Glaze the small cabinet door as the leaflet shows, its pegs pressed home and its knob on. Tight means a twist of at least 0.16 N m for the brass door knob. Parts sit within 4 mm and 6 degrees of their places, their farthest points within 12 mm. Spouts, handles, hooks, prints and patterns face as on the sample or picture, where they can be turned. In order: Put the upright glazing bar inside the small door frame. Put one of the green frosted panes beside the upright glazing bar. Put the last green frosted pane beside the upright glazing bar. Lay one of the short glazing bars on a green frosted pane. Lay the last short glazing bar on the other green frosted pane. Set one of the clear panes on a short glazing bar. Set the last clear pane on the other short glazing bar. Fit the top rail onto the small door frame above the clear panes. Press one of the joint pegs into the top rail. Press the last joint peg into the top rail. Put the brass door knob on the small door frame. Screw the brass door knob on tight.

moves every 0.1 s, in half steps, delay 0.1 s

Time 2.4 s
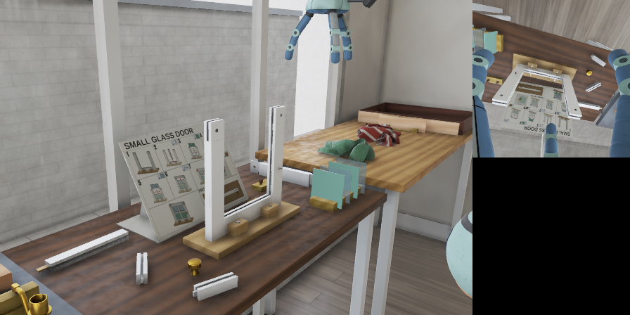C516 R553513495500600500418500443142t500418647i571541647m429541647e636449470

hold
B500501500
B500503500
B501507500
B501510500
B502514500
B502517500
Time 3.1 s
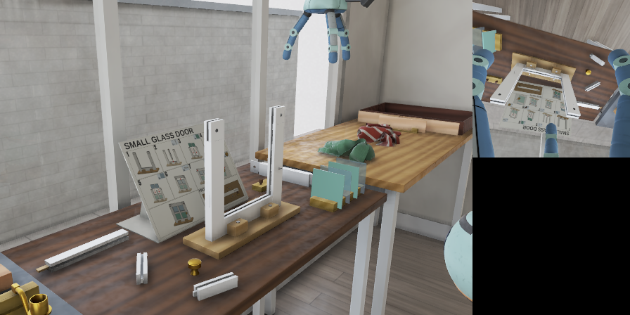C516 R551513494500600500418500443142t500418647i571541647m429541647e633449468

B502519500
B503522500
B503525500
B503528500
B503530500
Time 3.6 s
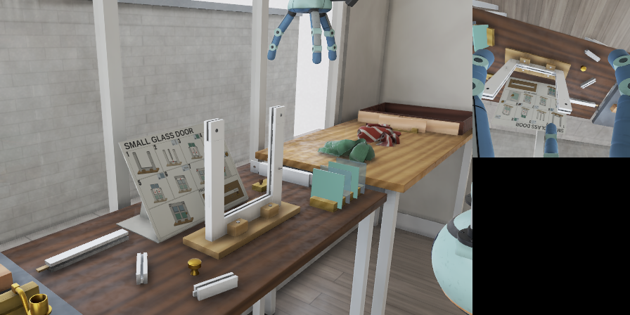C516 R541513489500600500418500443142t500418647i571541647m429541647e623449463

B504532500
B504533500
B504535500
B504537500
B504538501
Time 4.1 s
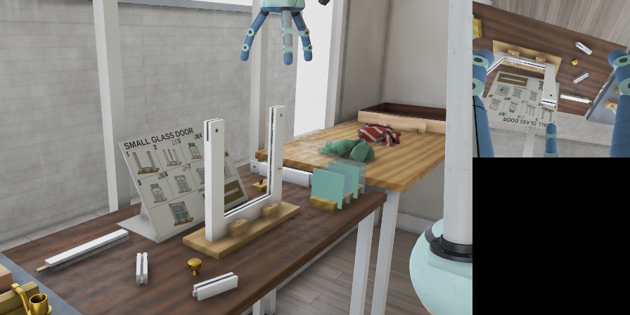C516 R525513480500600500418500443142t500418647i571541647m429541647e608449454

B504538501
B505538500
B505538500
B505539500
B504538500
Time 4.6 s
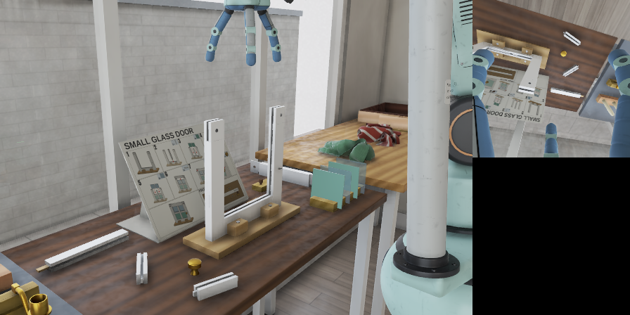C516 R504513469500600500418500443142t500418647i571541647m429541647e585449442

B504537500
B504536500
B504536500
B504534500
B504532500
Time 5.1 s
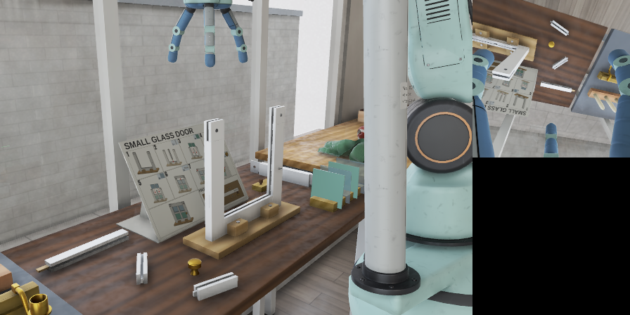C516 R488513460500600500418500443142t500418647i571541647m429541647e571449434

B504530500
B503528500
B503525500
B503522500
B502520500
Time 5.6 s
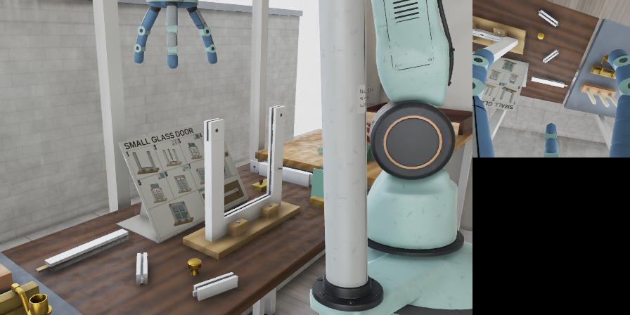C516 R474513452501600500418500443142t500418647i571541647m429541647e557449426

B502517500
B502514500
B501511500
B500507500
B500504500
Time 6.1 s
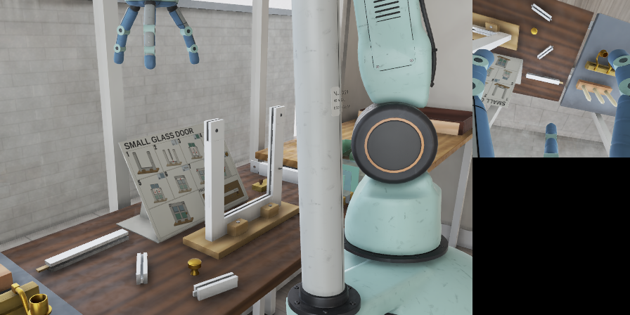C516 R466513447501600500418500443142t500418647i571541647m429541647e549449422

hold
hold
hold
hold
hold
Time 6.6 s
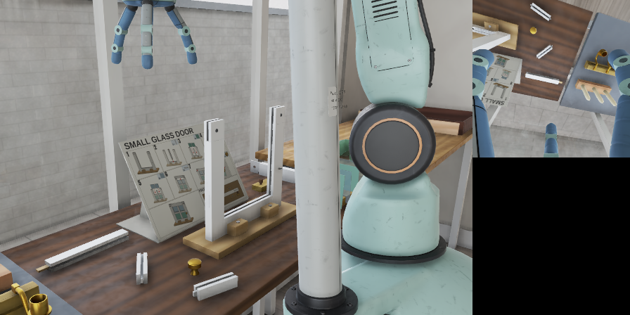C516 R466513447500600500418500443142t500418647i571541647m429541647e548449421

R490516506500506500500t500511500i491495500m509495500
R478536516500514500500t500512500i490494500m510494500
R464558526500522500500t500511500i491495500m509495500
R454574532500528500500t500507499i491495499m509495499
R448584536500534500500t500506500i491495500m509495500
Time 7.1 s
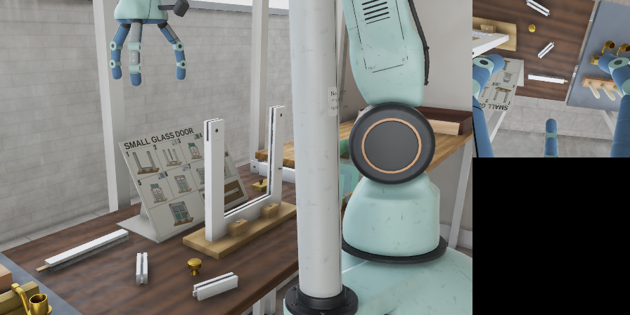C516 R458525452501600500410501456119t500432647i559534647m441534647e539451425

R446584536500534500500t500505500i491495500m509495500
R448584536502532502500t500506500i490494500m510494500
R448588536502534502500t500507500i490494500m510494500
R448586536500534502500t500508500i490494500m510494500
R448586536500532502500t500508500i490494500m510494500
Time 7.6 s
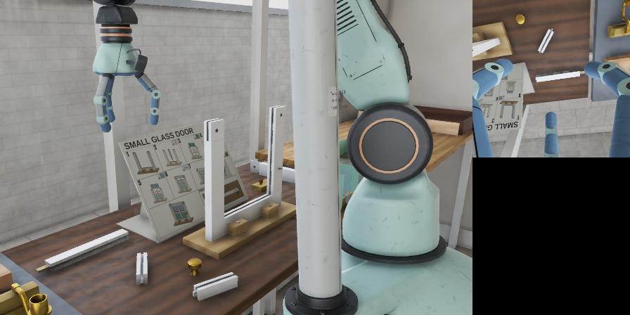C516 R444549462501600499401501487090t500442647i544525647m456525647e521460432

R448588536502532502500t500508500i496497500m504498500
R448588534502534502500t500508500i496498500m504498500
R450588534500534502500t500508500i496498500m504498500
R450588536500532500500t500502500i495497499m505497499
R450588536502532500500t500513498i481489495m519489495
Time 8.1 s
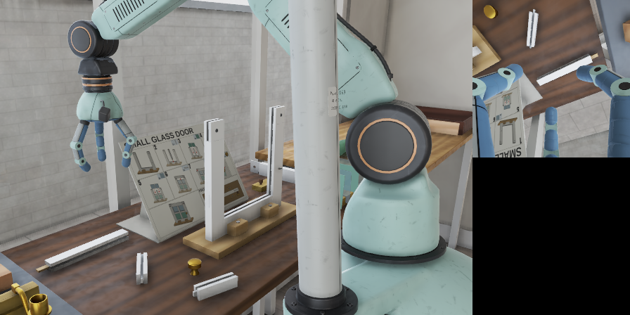C516 R431571471501600499401501516072t500454647i537521647m463521647e506472439

R450588534502534502500t500505500i499500500m501500500
R450588534500534502500t500504499i499500500m501499500
R452588534500532502500t500498501i509505502m492505502
R452592534502534502500i505503501m495503501
R454592532502534502500
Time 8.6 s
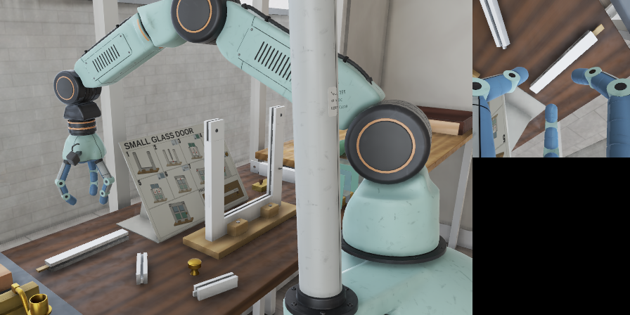C516 R418595480501600499411502545062t500459646i533519646m467519646e490494447

R460592528502530502500
R470584522502524502500
R484568512500514502500
R494552502
R498528500
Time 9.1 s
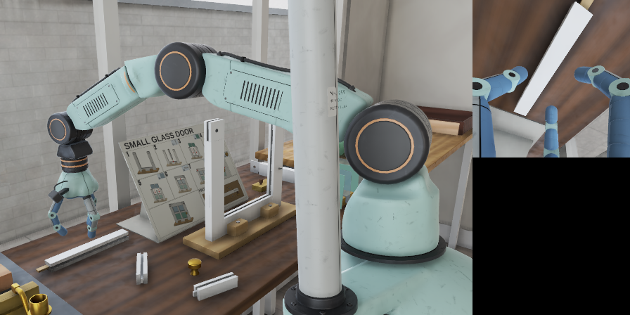C516 R410619486501600499423501564066t500459647i535521647m465520647e481520452

R500510500
hold
hold
R504510496
R508522496
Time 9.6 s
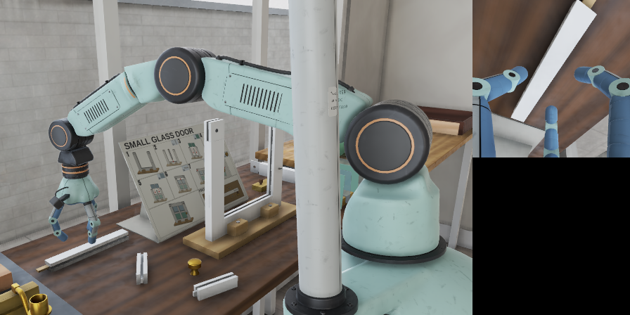C516 R411621486500600500423501564066t500459647i535521647m465520647e481521452

R506530496
R502532500
R500530500
R500526500
R500516500
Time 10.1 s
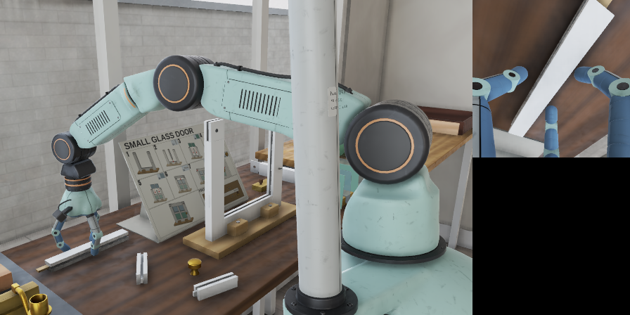C516 R411629485501600500423501563066t500459647i535521647m465520647e480526452

hold
R500500500
hold
Rt500510500i491495500m509495500
Rt500512504i488493501m512493501
Rt500511504i488493500m512493500
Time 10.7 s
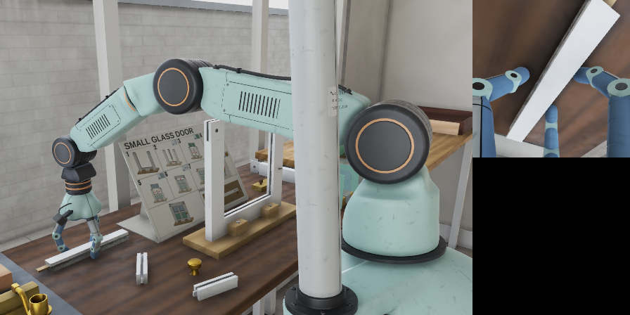C516 R411630485500600500423501564056t500464647i531518647m469518647e480526452

Rt500514501i491494499m509494499
Rt500520497
Rt500521495i496497499m504497499
Rt500522494i495495499m506495499
Rt500524492i493490498m507490498
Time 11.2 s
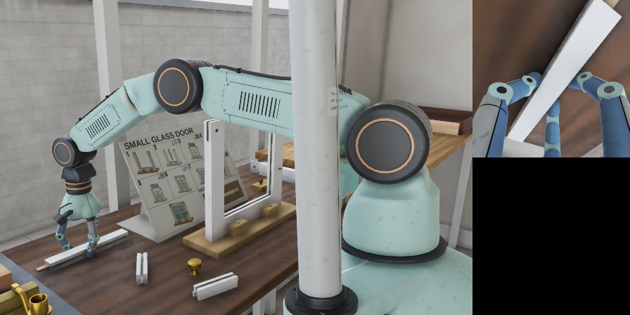C516 R411629485500600500423501564035t500479651i522517648m478517648e480526452

Rt500526489i491484496m509485496
Rt500530485i491479494m510479494
Rt500532482i490477491m511477491
Ri489477491m511477491
hold
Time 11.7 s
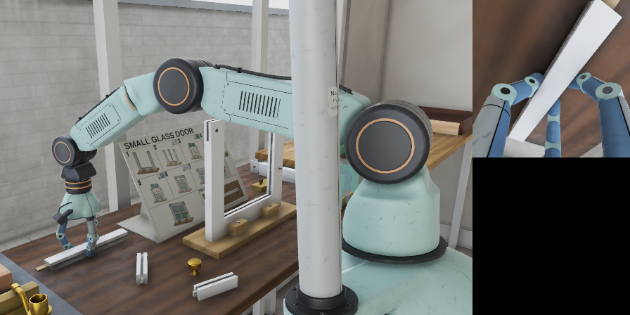C516 R411629485501600500423501564032t500481651i521516648m479516648e480526452

R500500500
R500482500
R500462500
R500446498
R502438494504498500500
R512430478510494498500
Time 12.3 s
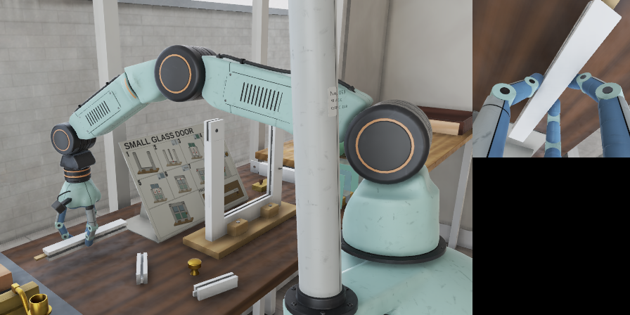C516 R412620485500600500423500563032t500481651i521516648m479516648e481520452

R522424462516488498500
R538418458518482498500
R552416460520480498500
R562416469520480498500
R570418475518480500500
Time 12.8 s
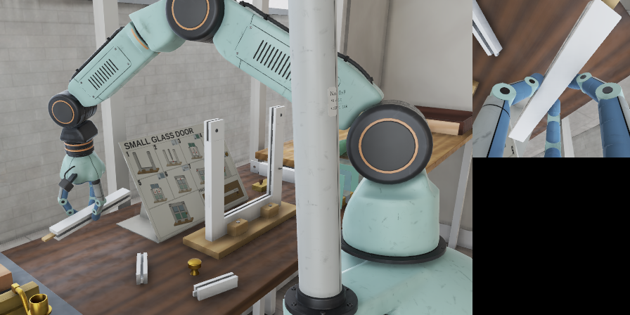C516 R421599476499599516414491551032t500481651i521516648m479516648e489493442

R576420483516478500500
R580422491516478500500
R582424497516480500500
R582426501516480498500
R582428505516480498500
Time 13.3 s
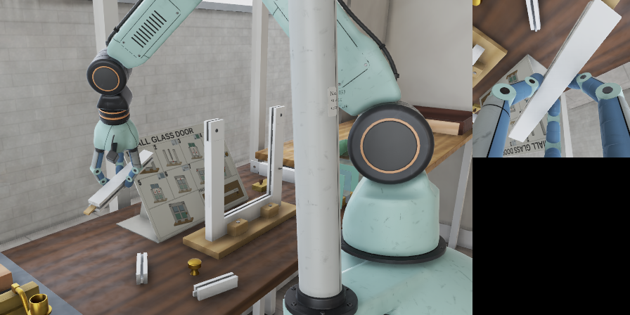C516 R442577473493595531406483530032t500481651i521516648m479516648e510467434

R582428509516482500500
R586428511516482500500
R584432513518482500500
R586434517520480500500
R588436521522480500500
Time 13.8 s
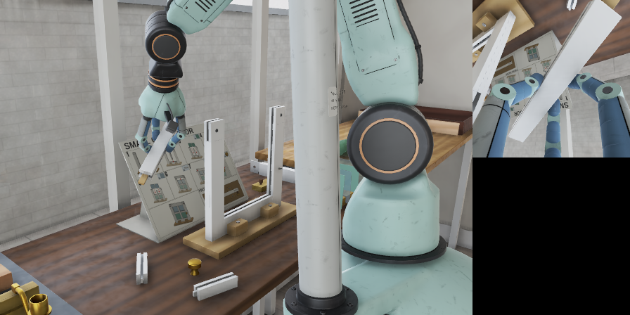C516 R467556476484587546403478506032t500481651i521516648m479516648e544450424

R588442527522482498500
R588446531522480498500
R590454541524478498500
R590466549524476496500
R585482559522474496500
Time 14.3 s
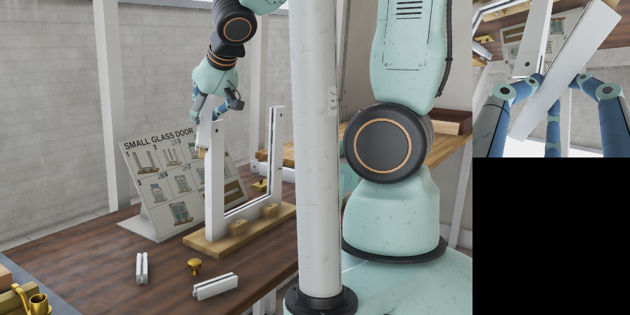C516 R492543486473576559404481481032t500481651i521516648m479516648e570447410

R577500571518472496500
R569514583518470496500
R561524589518468500500
R549534580516468504500
R539540568514468510500
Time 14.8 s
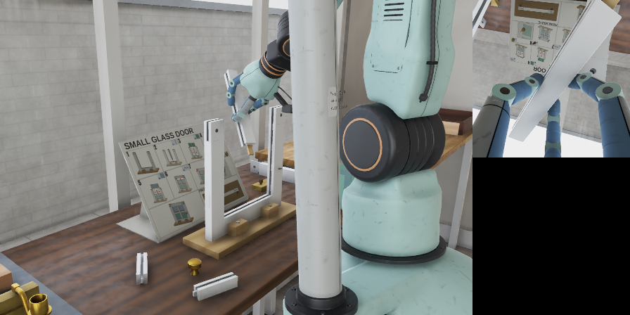C516 R508546505458568560412486454032t500481651i521516648m479516648e563447406

R533546558516470514500
R526550546518474518500
R518552534522478520500
R512552528526482522500
R508550522528486524500
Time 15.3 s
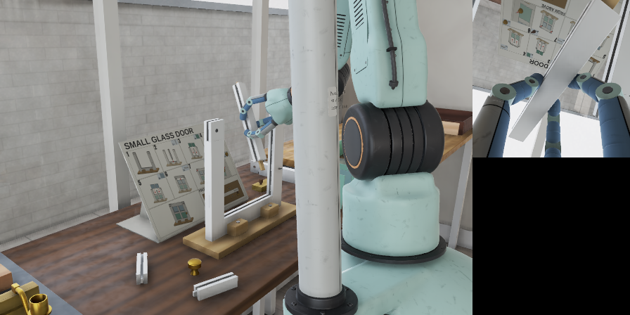C516 R515560518432546556431484429032t500481651i521516648m479516648e555454444

R508550516528490522500
R508550510530496520500
R508550506534502520500
R506548504534506518500
R504546502532508516500
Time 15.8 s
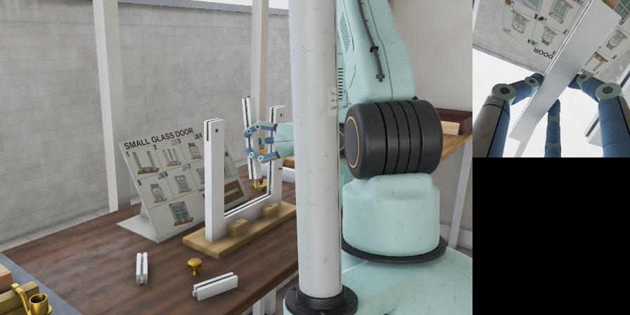C516 R517573521424515563435494424032t500481651i521516648m479516648e557477478

R498544502526508512500
R490542504518506510500
R484534510510502506500
R482528512
R488516510
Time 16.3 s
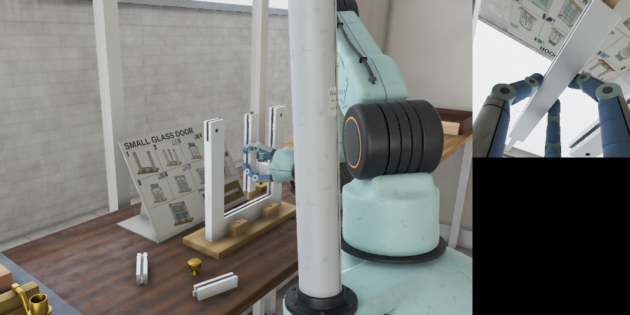C516 R515582523426500568432500426032t500481651i521516648m479516648e554495491

hold
hold
R500498498
hold
hold
R500508498
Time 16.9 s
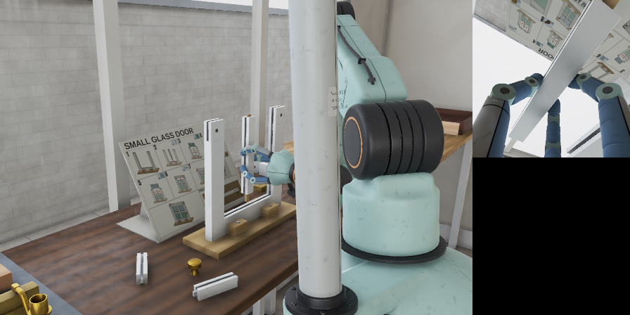C516 R514584524426500568432500426032t500481651i521516648m479516648e553497492

R500514498500502500500
R500516498
R500516500
R500514500
R500514500
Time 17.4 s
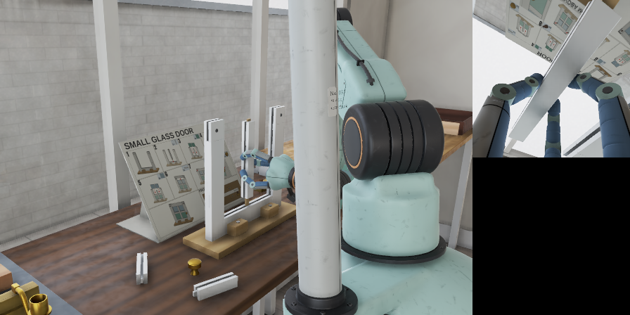C516 R513587524427500568432500427032t500481651i521516648m479516648e552501494

R500514500
R500514500
R500510500
hold
hold
